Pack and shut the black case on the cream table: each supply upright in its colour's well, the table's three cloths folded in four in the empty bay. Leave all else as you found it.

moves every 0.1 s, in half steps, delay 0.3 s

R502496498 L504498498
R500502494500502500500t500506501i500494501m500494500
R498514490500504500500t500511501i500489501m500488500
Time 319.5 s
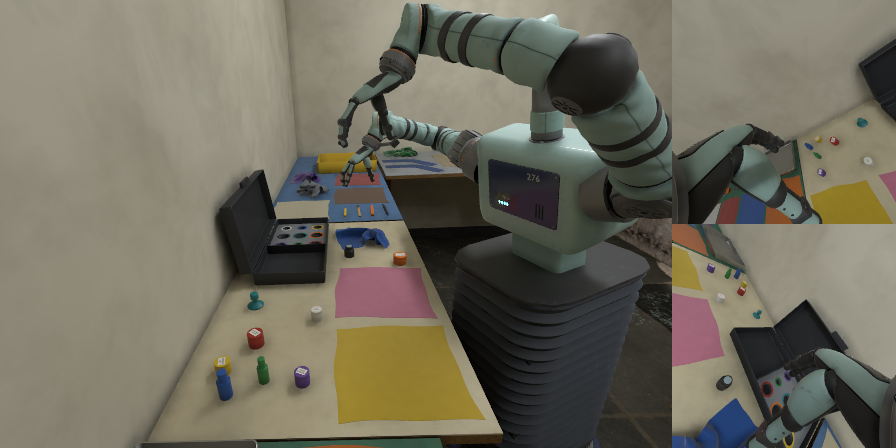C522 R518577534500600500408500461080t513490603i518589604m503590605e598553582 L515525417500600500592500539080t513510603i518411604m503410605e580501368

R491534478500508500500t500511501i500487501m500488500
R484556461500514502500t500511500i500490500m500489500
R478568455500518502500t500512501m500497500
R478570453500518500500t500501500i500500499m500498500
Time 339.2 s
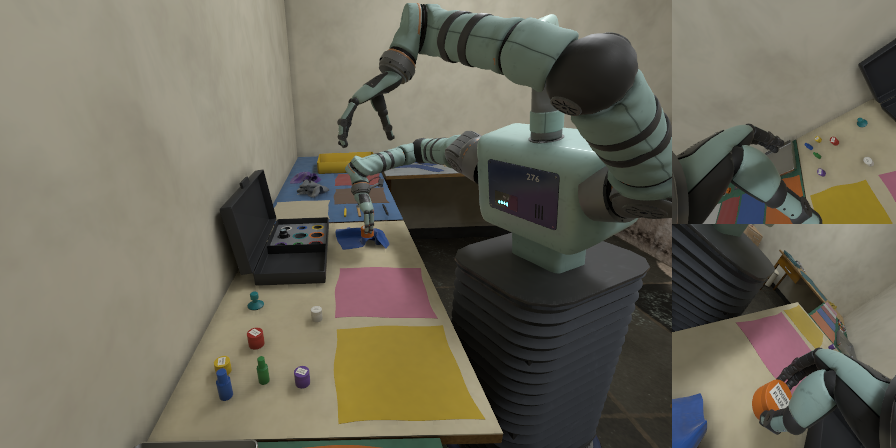C522 R521613520501600500508500400035t513513604i518560605m503561605e579562579 L515525417500600500592500539080t513510603i518411604m503410605e580501368

R428496553502512500500
R428498553502510502500
R428498553502510502500
R428498553502512502500
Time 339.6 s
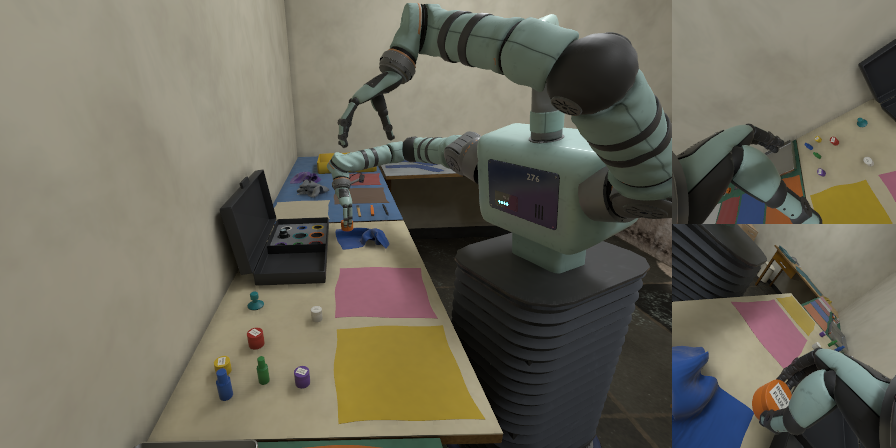C522 R505612533501600500504500400035t513513604i518560605m503561605e570560577 L515525417500600500592500539080t513510603i518411604m503410605e580501368

R428504553502512502500
R434514547502510502500
R459534530502506500500
R484552511
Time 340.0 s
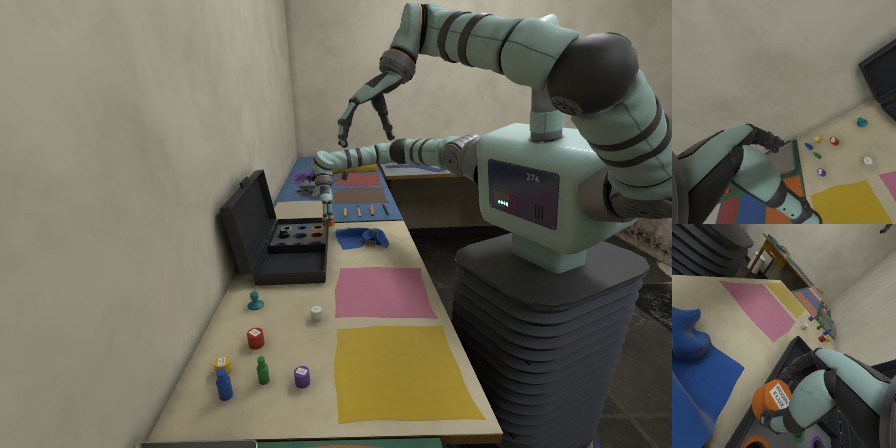C522 R488612544500600499496499400035t513513604i518560605m503561605e558561572 L515525417500600500592500539080t513510603i518411604m503410605e580501368

R496544502
R502526500502502502500
R504510498 L504496498
hold
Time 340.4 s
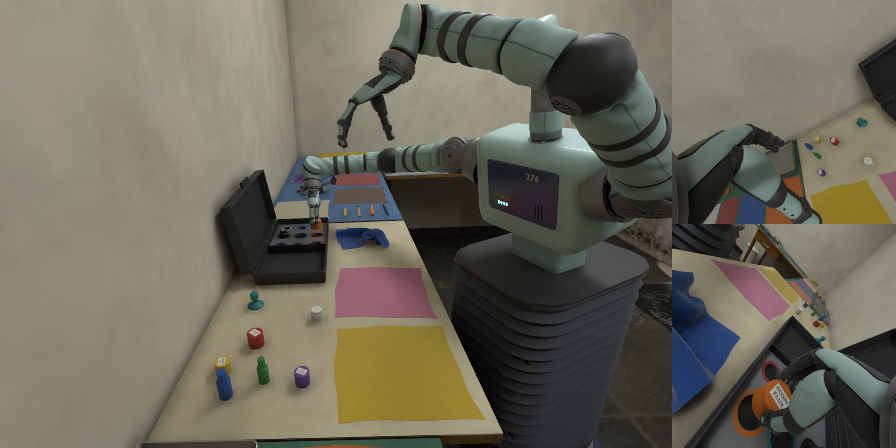C522 R478620552501600499491499400035t513513604i518560605m503561605e548568565 L515525417500600500592500539080t513510603i518411604m503410605e580501368

hold
hold
R504498500
R506500504t500515497
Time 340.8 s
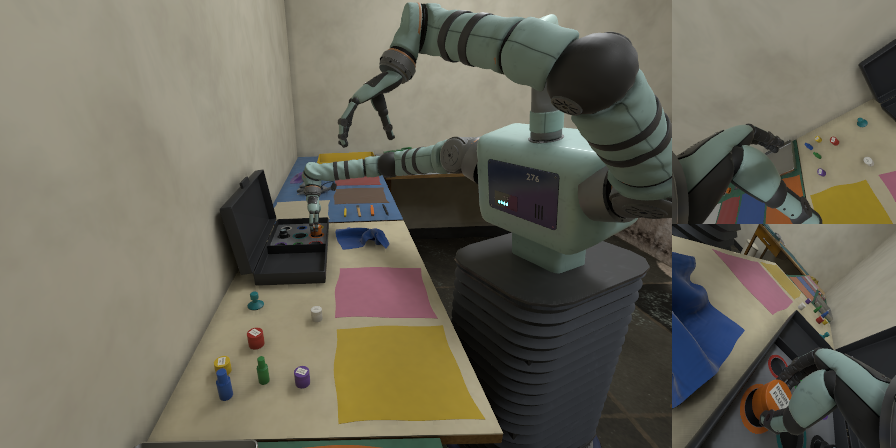C522 R478624552500600500491500400035t513513604i518560605m503561605e548571564 L515524417500600500592500539080t513510603i518411604m503410605e580501368

R506502504
R506504502
R504506500
R502506498
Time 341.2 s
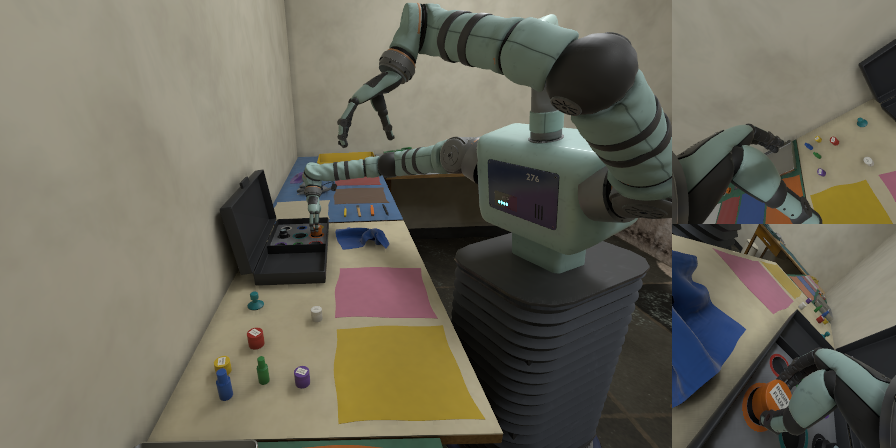C522 R478624552500600500491500400035t512513604i518560605m503561605e548571564 L515525417500600500592500539080t513510603i518411604m503410605e580501368

R502506498
R504506498
R504504498
R504504500
